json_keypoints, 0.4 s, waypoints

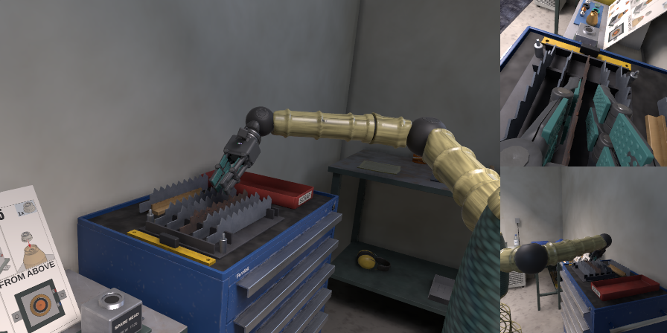R 745 -322 1075, 10 76 -64, 99 -13 1, 19. Base. Camera 263 624 1398, 38 -89 -25, -91 -41 7
{"arm": {"points": [733.2, -413.9, 1151.6, 725.9, -319.8, 1074.9, 765.0, -324.8, 1075.1]}, "base": [0.0, 0.0, 0.000]}

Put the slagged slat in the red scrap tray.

{"arm": {"points": [738.3, -398.5, 1085.2, 730.2, -305.0, 1007.9, 769.3, -310.0, 1007.8]}, "base": [0.1, 0.0, 0.000]}
